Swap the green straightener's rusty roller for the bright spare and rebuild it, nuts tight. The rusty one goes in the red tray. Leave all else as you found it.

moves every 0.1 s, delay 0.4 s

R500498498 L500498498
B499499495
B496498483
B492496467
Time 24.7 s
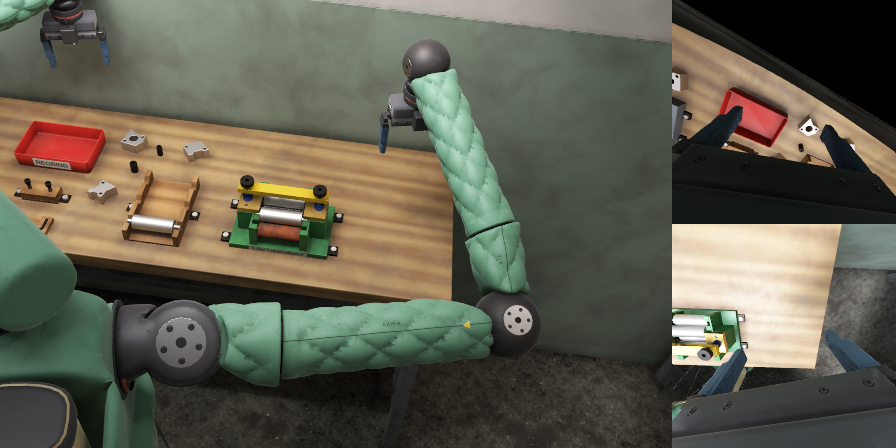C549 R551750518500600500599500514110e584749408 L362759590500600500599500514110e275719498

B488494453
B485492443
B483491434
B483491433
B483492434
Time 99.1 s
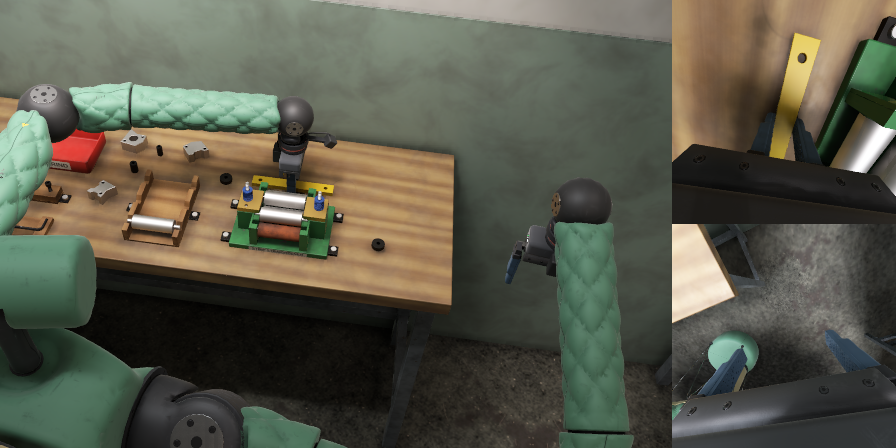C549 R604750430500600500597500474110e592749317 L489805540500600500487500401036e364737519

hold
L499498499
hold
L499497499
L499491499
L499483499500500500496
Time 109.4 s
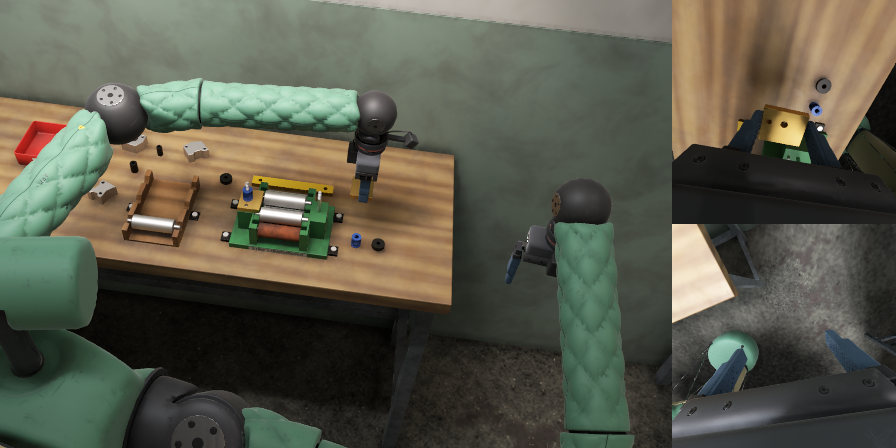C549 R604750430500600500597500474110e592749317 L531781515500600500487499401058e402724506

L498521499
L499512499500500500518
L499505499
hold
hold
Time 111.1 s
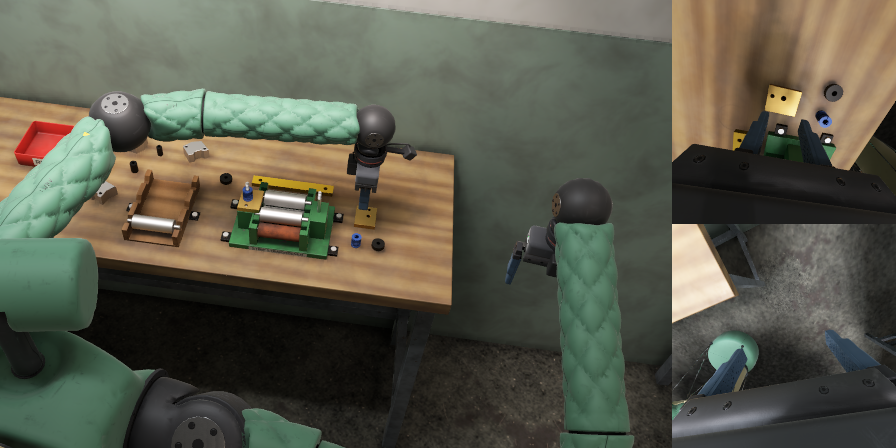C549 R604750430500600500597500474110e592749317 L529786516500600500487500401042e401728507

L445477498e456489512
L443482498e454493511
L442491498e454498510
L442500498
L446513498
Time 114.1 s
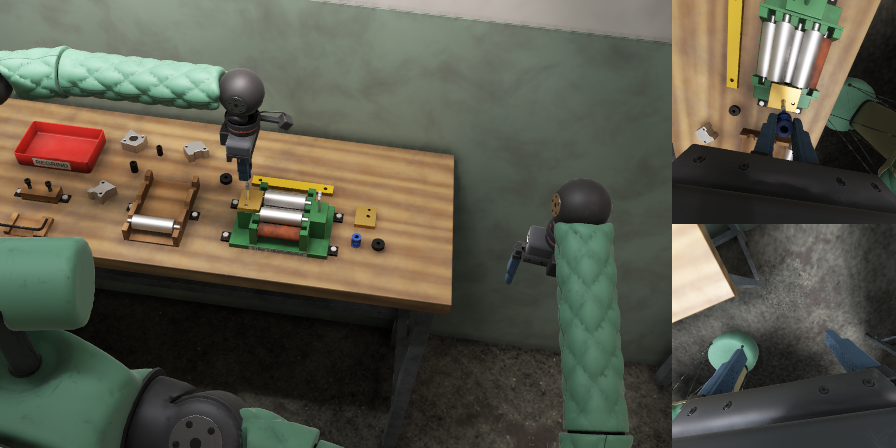C549 R604750430500600500597500474110e592749317 L465764510500600500487500401021e339715517

L474542489
L476543489
L478542490e487524502
L482537493e491519501
L488529495
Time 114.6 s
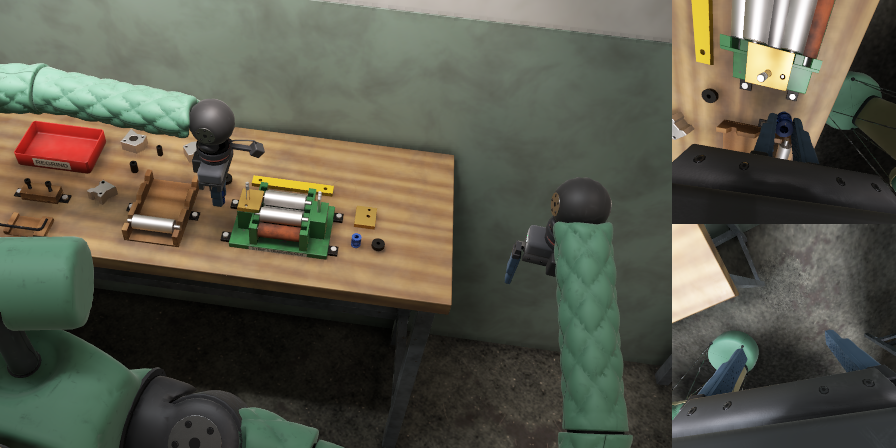C549 R604750430500600500597500474110e592749317 L450781503500600500487500401021e325722518

L493521497
L497512498500500500521
L499504499
hold
hold
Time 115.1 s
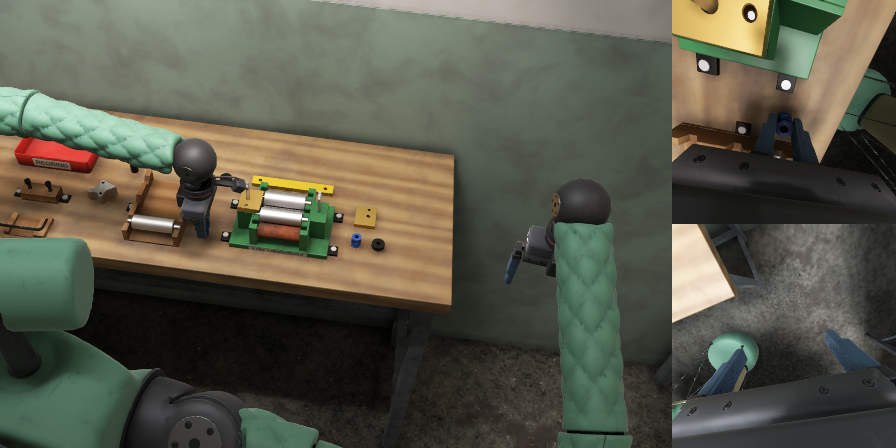C549 R604750430500600500597500474110e592749317 L441801498500600500487500401021e317733518

hold
hold
L499490500500500500534
L500480500
L503465501
L506453502e508477499
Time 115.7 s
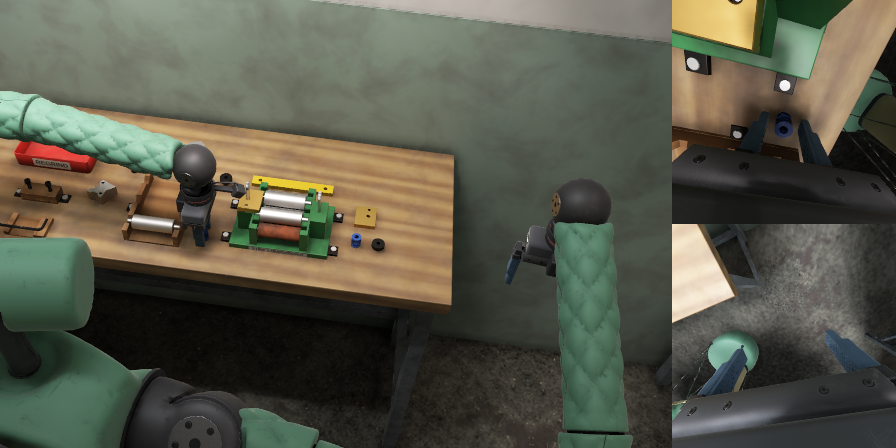C549 R604750430500600500597500474110e592749317 L441803498500600500487500401042e317735518

L511446505e514471498
L518446507
L527452511
L535462514
L538487516
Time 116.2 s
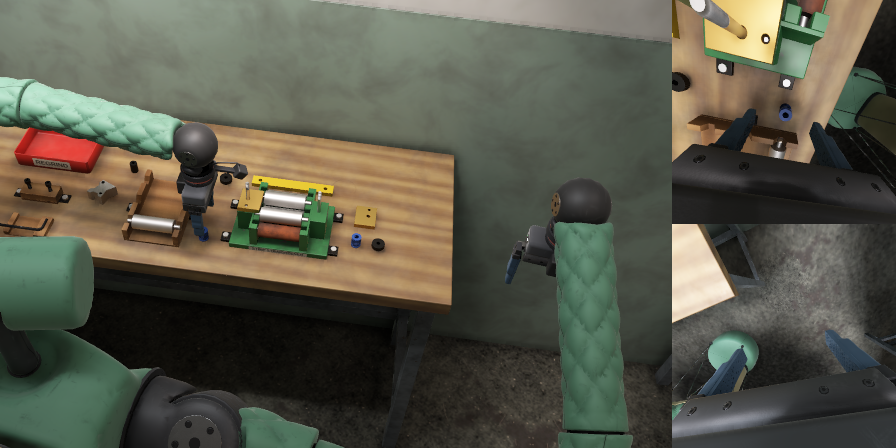C549 R604750430500600500597500474110e592749317 L443787499500600500487500401076e318728517

L537512515e540508503
L526532511e529518504
L511538505e516522504
L503533501e510519503
L499519500
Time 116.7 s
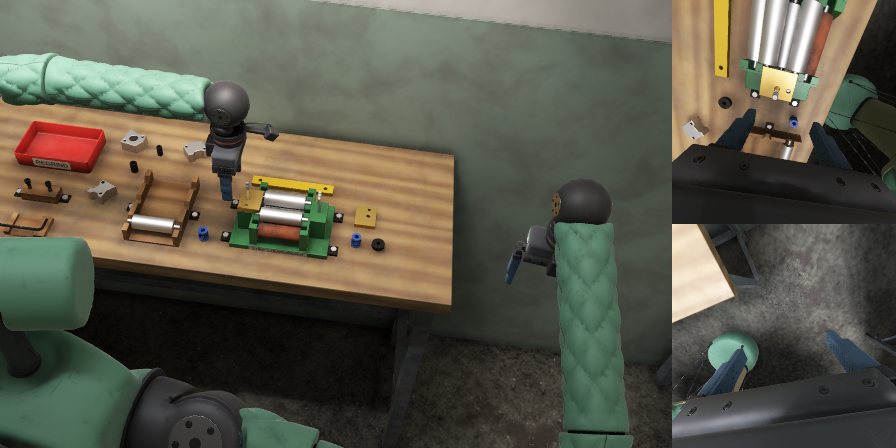C549 R604750430500600500597500474110e592749317 L460771508500600500487500401076e332718518

L499508499
hold
hold
L498499500500500499460
L498499500500500499460
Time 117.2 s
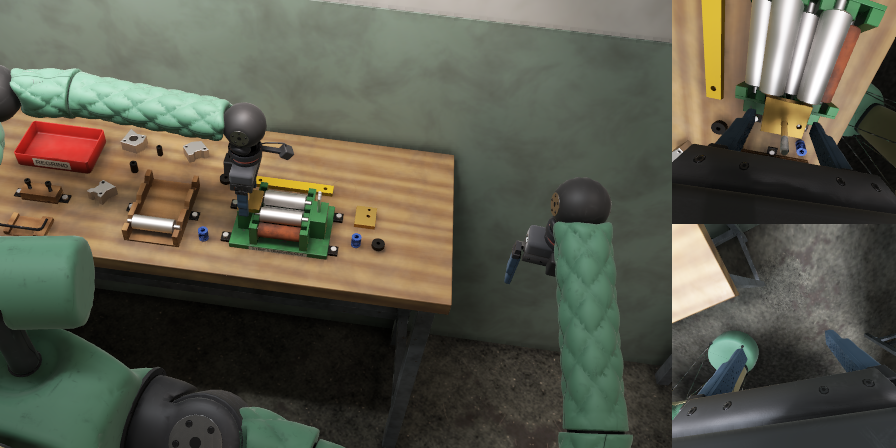C549 R604750430500600500597500474110e592749317 L465786510500600500487500401076e339725519

L498498499500500500460
L499498499500500500460
L499498499500500500490
L499498499500500500490
L499498499500500500490
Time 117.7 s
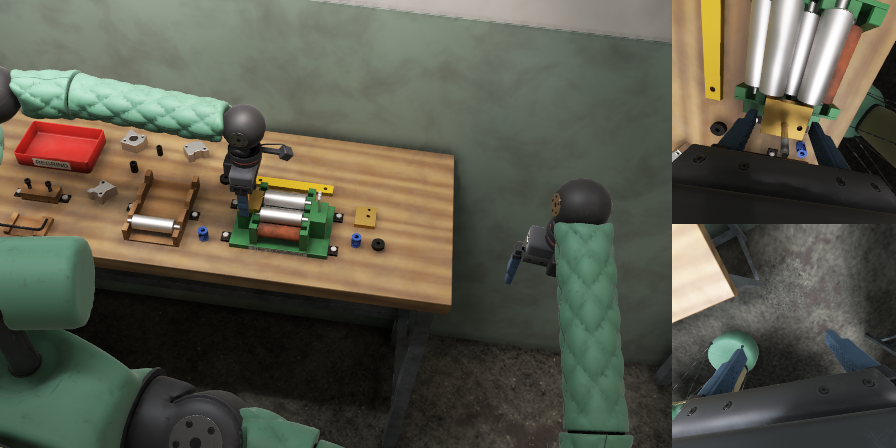C549 R604750430500600500597500474110e592749317 L466787510500600500487500401061e339726520

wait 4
L499490499
L499481499
L499471500
L499463500
L498458499e505480496
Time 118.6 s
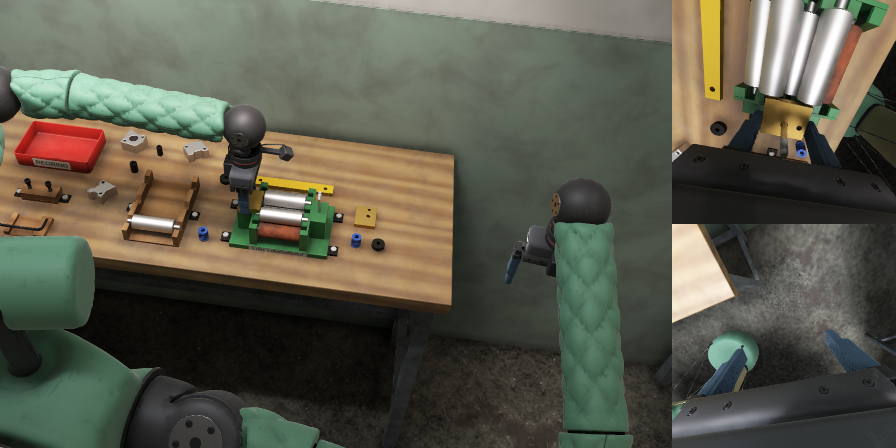C549 R604750430500600500597500474110e592749317 L466787510500600500487500401058e339726520

L499460503
L502476518
L505496535
L507512545e512512502
L508521548e514517503
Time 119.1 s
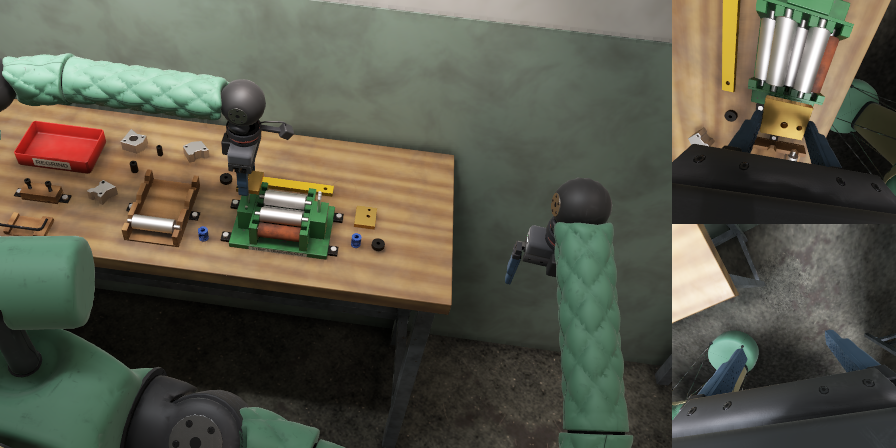C549 R604750430500600500597500474110e592749317 L465770510500600500487500401058e339719518

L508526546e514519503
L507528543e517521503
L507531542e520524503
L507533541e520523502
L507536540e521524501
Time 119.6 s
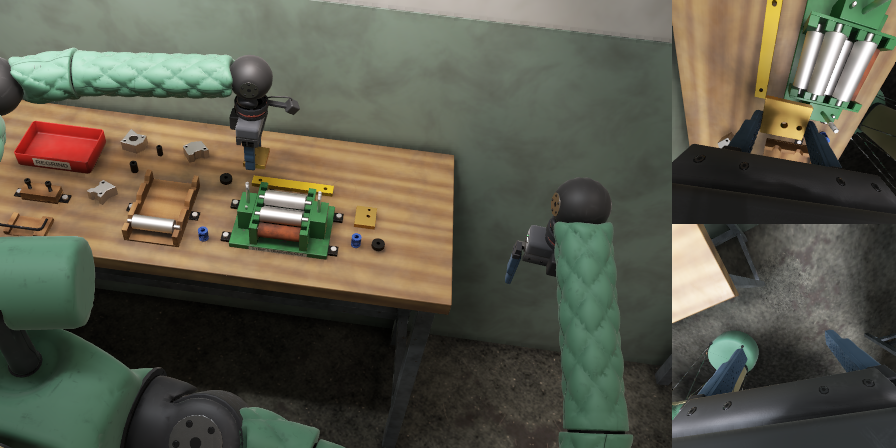C549 R604750431500600500597500474110e592749317 L468773532500600499487499401058e341720519

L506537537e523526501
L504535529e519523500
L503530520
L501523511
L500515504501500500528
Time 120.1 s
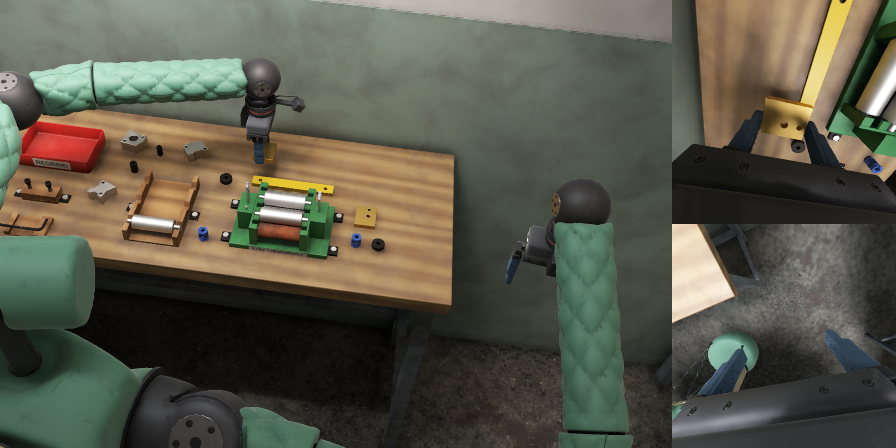C549 R604750430500600500597500474110e592749317 L471792554500600499487499401058e348731520

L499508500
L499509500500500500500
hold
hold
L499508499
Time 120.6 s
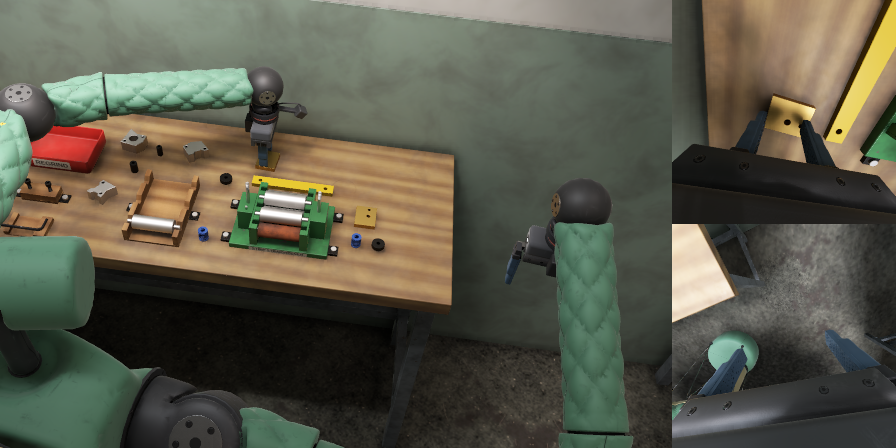C549 R604750430500600500597500474110e592749317 L472803562500600500487500401053e352738521

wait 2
L499501498
L499493496502500499464
L501479487e503489499
L501465476
L503463465
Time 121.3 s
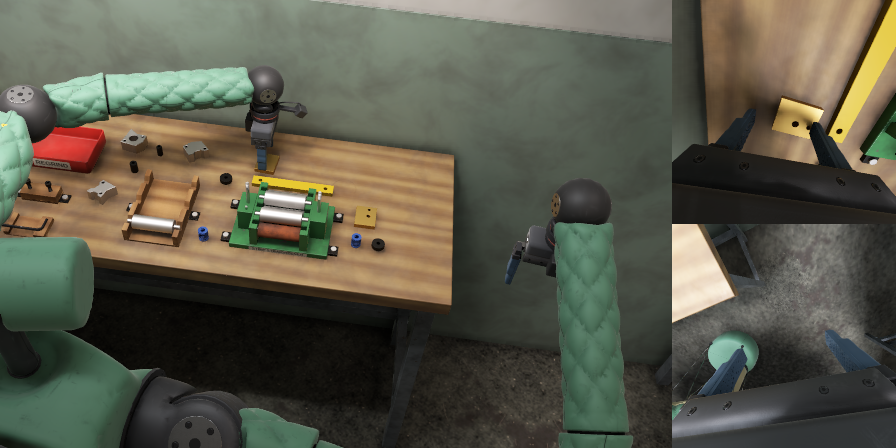C549 R604750430500600500597500474110e592749317 L472803563500600498487498401076e353739521

L504467458
L505472455e508487498
L505475455e509484497
L506477453
L505479453
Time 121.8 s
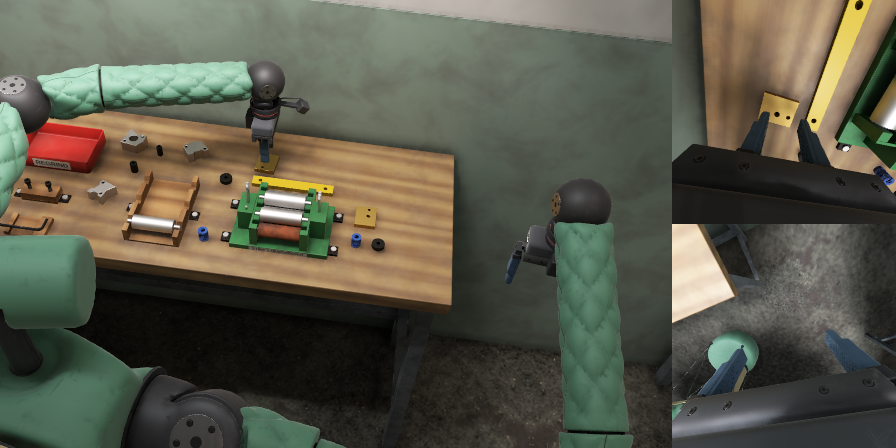C549 R604750430500600500597500474110e592749317 L474792553501600500487500401040e350732520

L506480451
L505482450e517490496
L506486449e517491496
L506491451500500500500e520494496
L504508462
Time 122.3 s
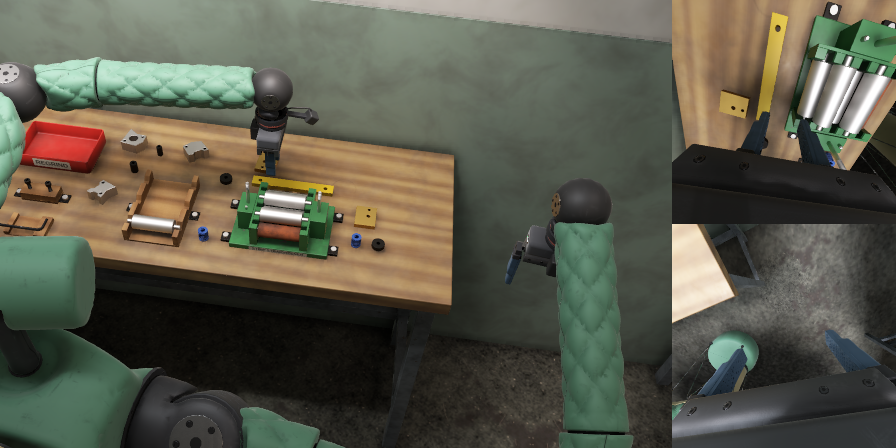C549 R604750430500600500597500474110e592749317 L479779529501600500487501401040e352724519

L502522475
L500533487
L499535496
L499526499e507514501
L499516499e507509500
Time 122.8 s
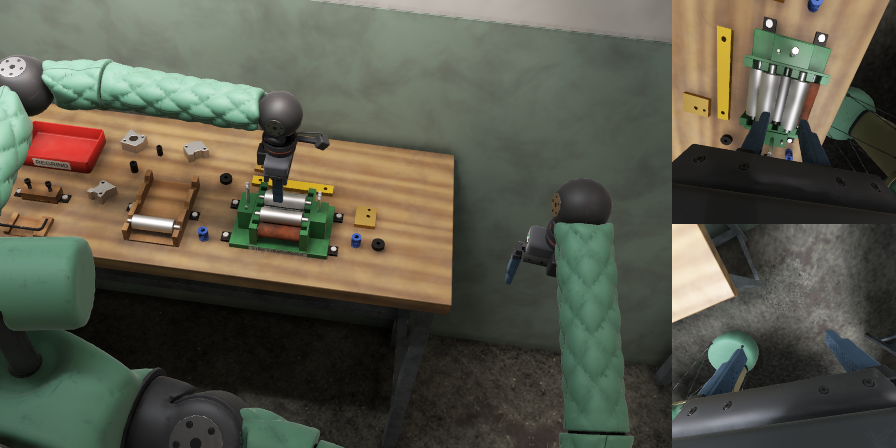C549 R604750430500600500597500474110e592749317 L484775504500600501487501401040e357719518

L499505499
hold
L498499500500500500460
hold
hold
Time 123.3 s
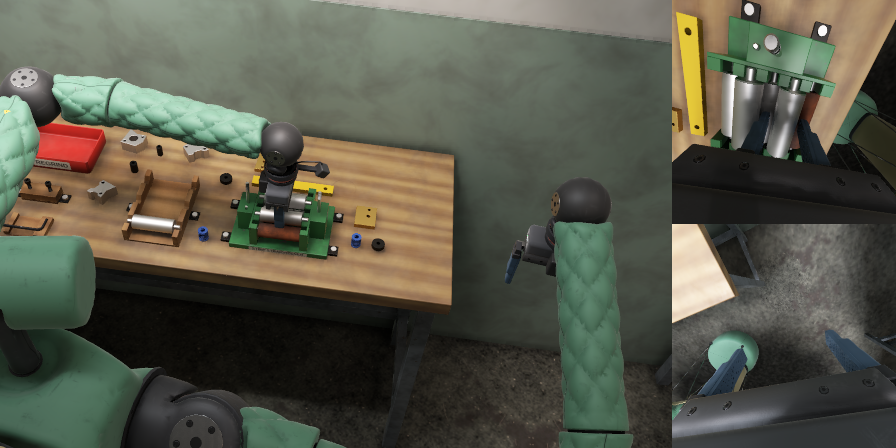C549 R604750431500600500597500474110e592749317 L484790501500600500487500401040e359727519

L499500499
hold
hold
L499492499
L499482499
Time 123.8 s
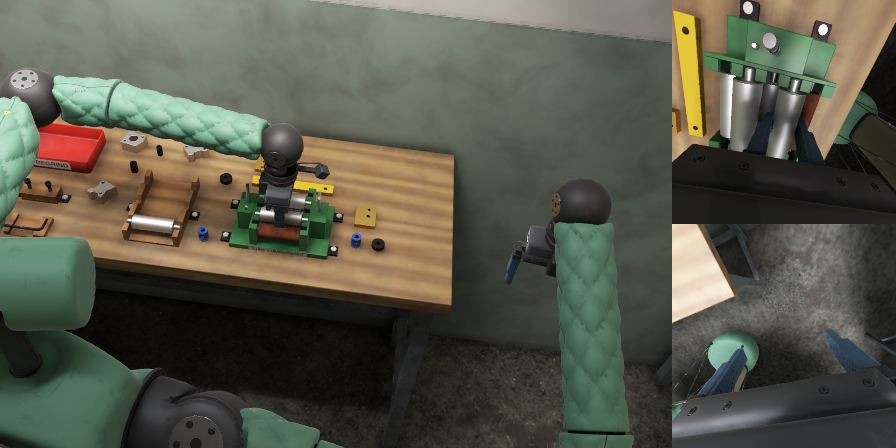C549 R604750430500600500597500474110e592749317 L484790501500600500487500401031e359727519

L497465500
L494451500e499480497
L483447503e488478498
L470453507e476479499
L457469512e464488501
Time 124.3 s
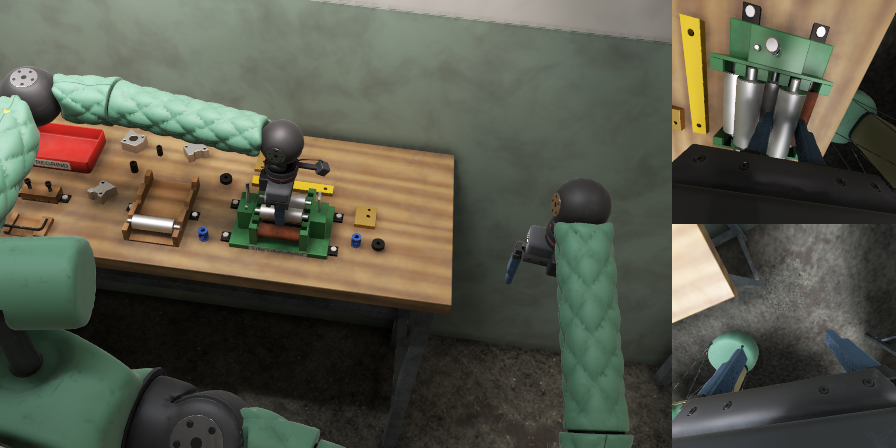C549 R604750431500600500597500474110e592749317 L484786501500600500487500401031e359726519

L449482515e455499503
L446496515e453507503
L445503516e452508501
L447510514e452513500
L447514514e451515498
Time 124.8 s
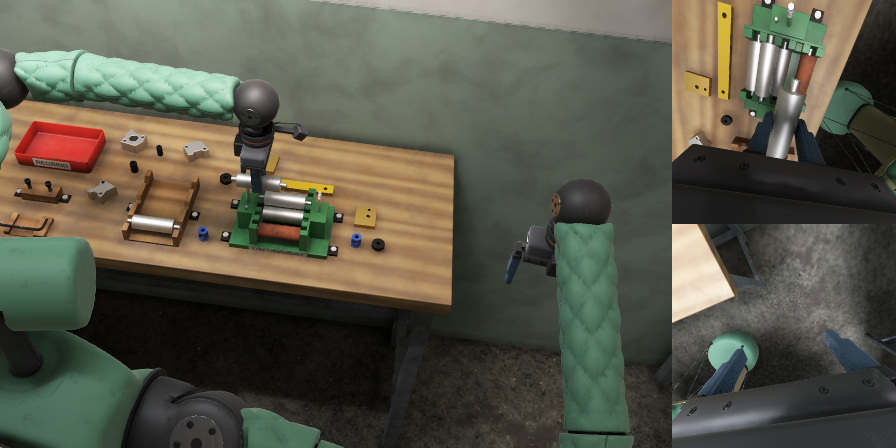C549 R604750430500600500597500474110e592749317 L470766504500600500487501401031e346715517

L448518514e453516496
L450521514e455519495
L452525513e457521494
L457527511e463520493
L465526509e469516493
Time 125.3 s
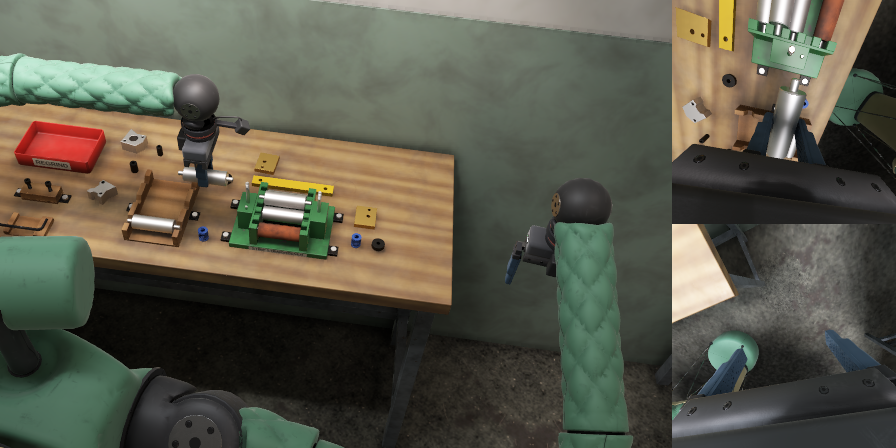C549 R604750430500600500597500474110e592749317 L441771511501600500487500401031e317720516

L474523507e480515495
L485517504e490511498
L494511501
L498505499
L498502499
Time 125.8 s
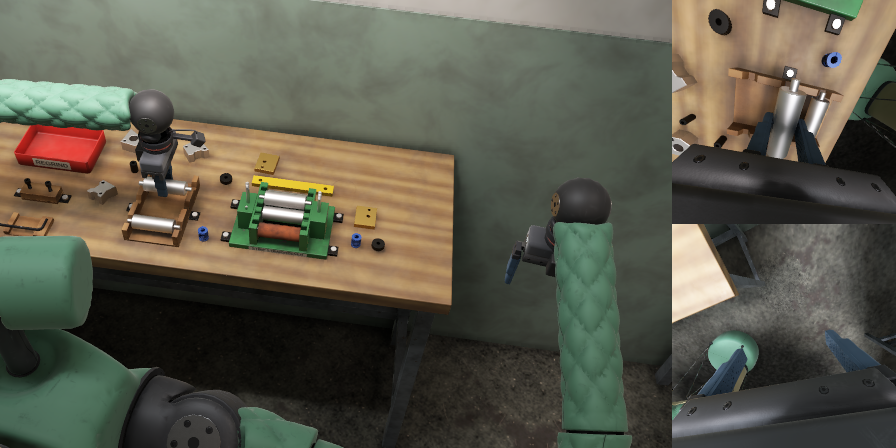C549 R604750430500600500597500474110e592749317 L419786516500600500487500401031e293729510

L498500499
hold
hold
hold
hold
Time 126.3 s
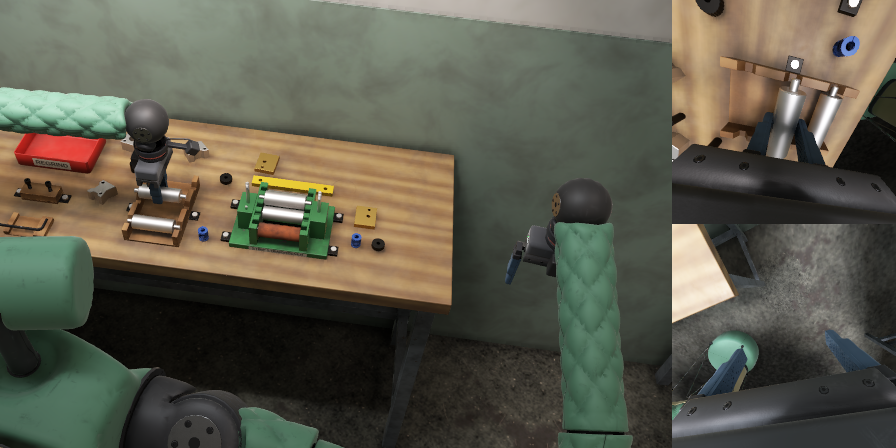C549 R604750430500600500597500474110e592749317 L416792517500600500487500401031e290733509

hold
L499503500
L499509500
L498513500
L498514500
L498511499
L499507499500500500519
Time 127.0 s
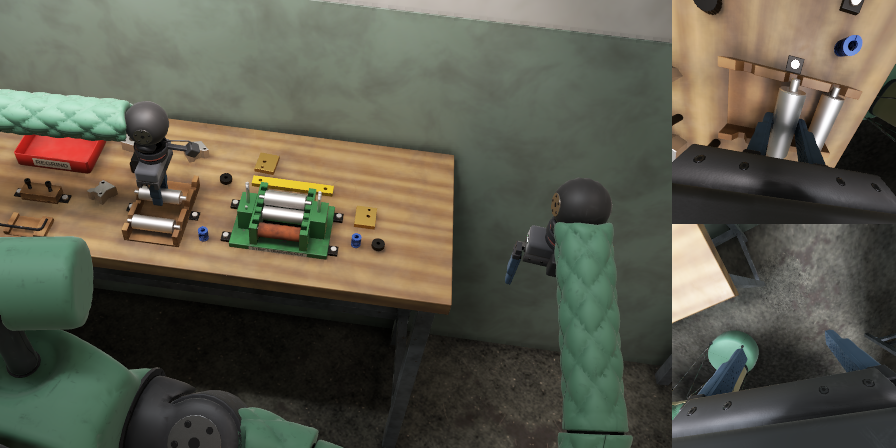C549 R604750430500600500597500474110e592749317 L416794517500600500487500401031e290733509

L499502499
hold
hold
hold
hold
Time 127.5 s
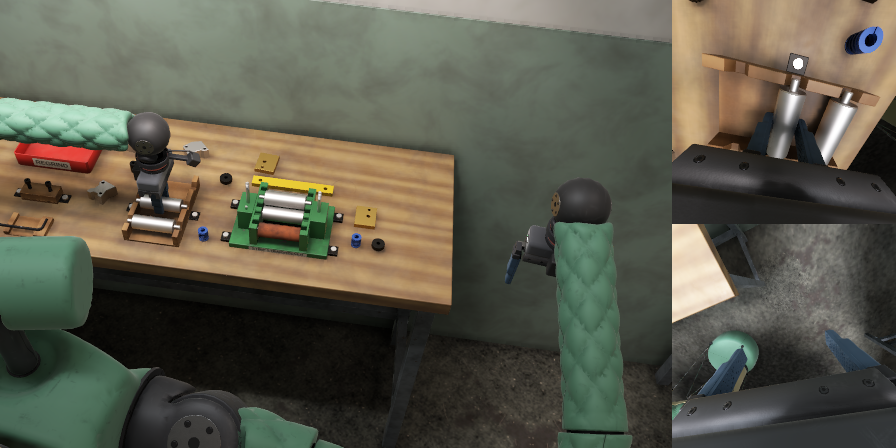C549 R604750430500600500597500474110e592749317 L416800517500600500487500401037e290737509

hold
L499491499
L500482499e503490501
L502469498e506483501
L507459496500500500490
L520459491
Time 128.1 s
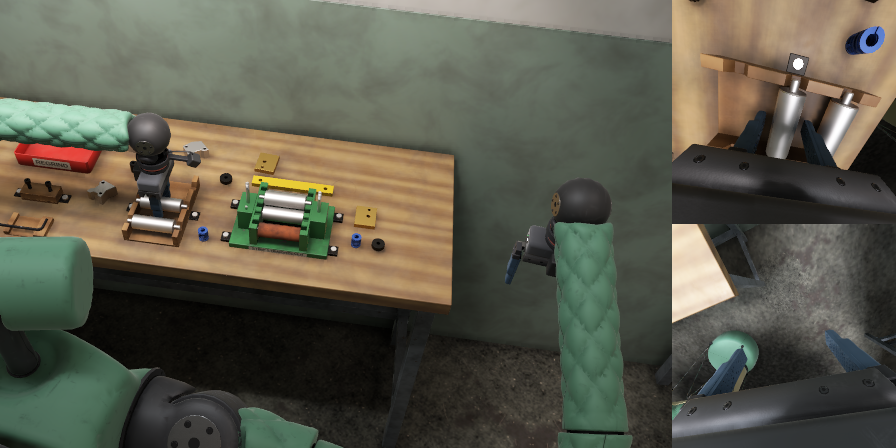C549 R604750430500600500597500474110e592749317 L416800517500600500487500401050e290738509

L533465487
L541471484e547483511
L543476482e549484510
L545478481e551487509
L545482481e553489507
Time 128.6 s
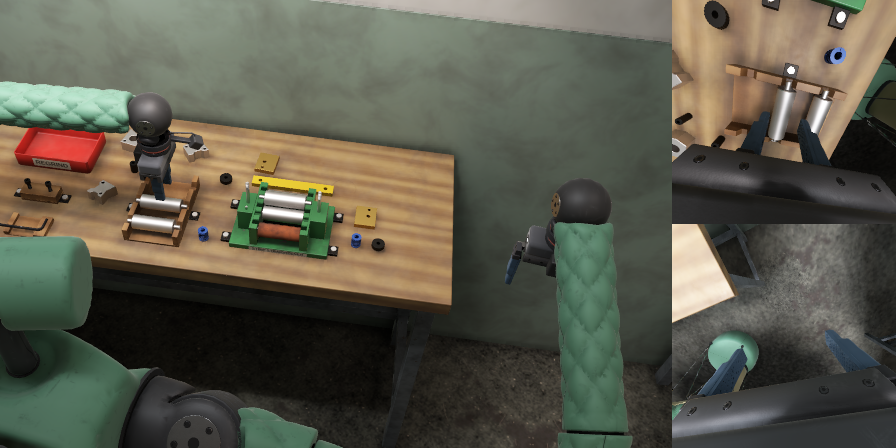C549 R604750430500600500597500474110e592749317 L421784515500600500487500401040e294729510

L545486481e554492505
L547489481e555493503
L547494480e556496501
L548499480e556500500
L547508480e555506499
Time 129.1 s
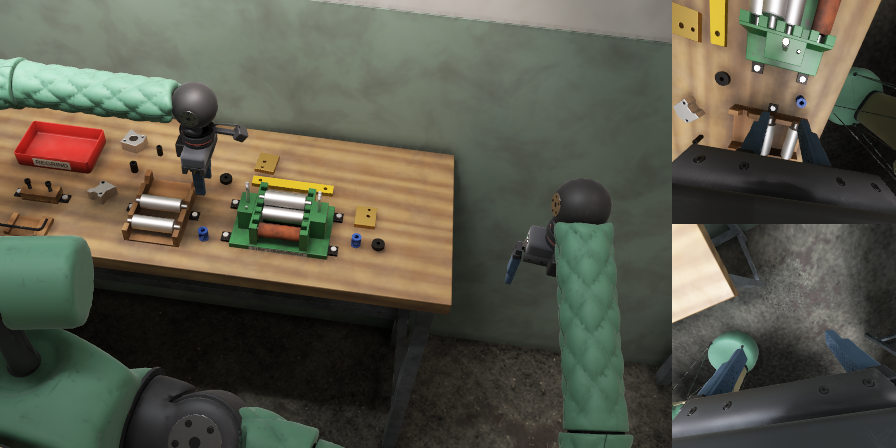C549 R604750430500600500597500474110e592749317 L445772508500600500487500401040e319720516

L542517482e550510498
L533530486e543517498
L522539491e530523500
L510542495e520526501
L503540498e511525502
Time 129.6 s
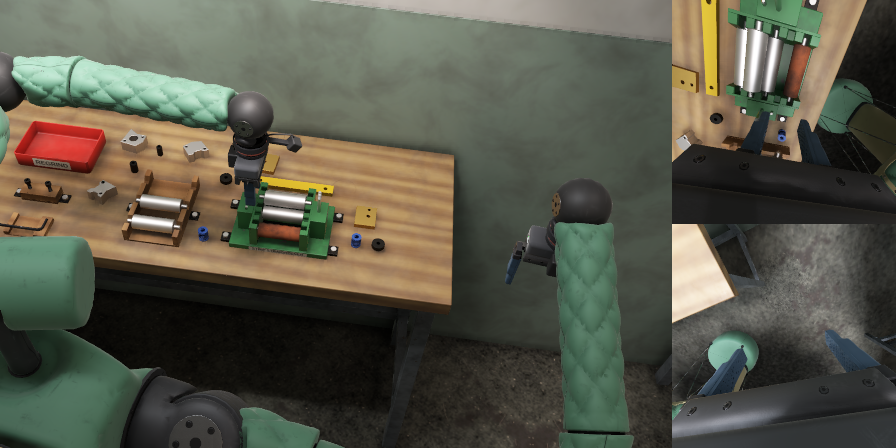C549 R604750430500600500597500474110e592749317 L472771499500600500487500401040e347718518

L499528499
L498516499
L499506499
hold
hold
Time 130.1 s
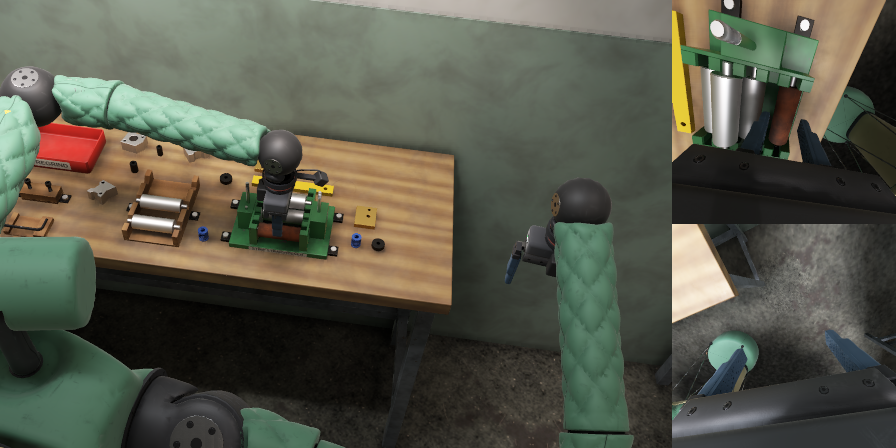C549 R604750430500600500597500474110e592749317 L484791495500600500487500401040e359727519

L498498500500500500460
hold
hold
hold
hold
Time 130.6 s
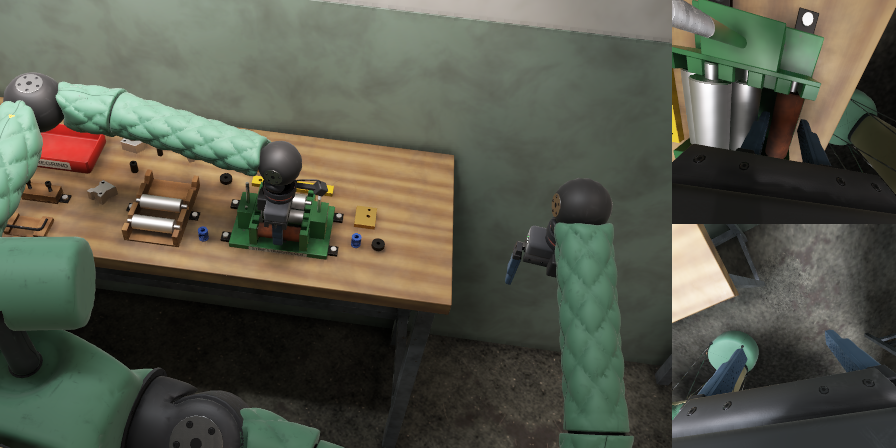C549 R604750430500600500597500474110e592749317 L484796495500600500487500401040e360730519

hold
L499491500
L499482500
L499470499
L498460499e503482497
L494452502e498478497
L487450506e490479498
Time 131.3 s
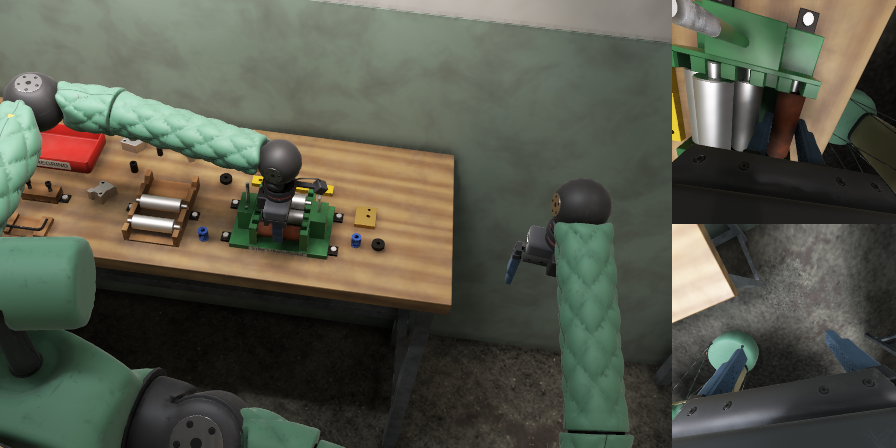C549 R604750430500600500597500474110e592749317 L484795495500600500487500401031e360730519

L474458514e478484500
L462469521e466491502
L456480525e458498503
L453488526e457501502
L452493527e456504501
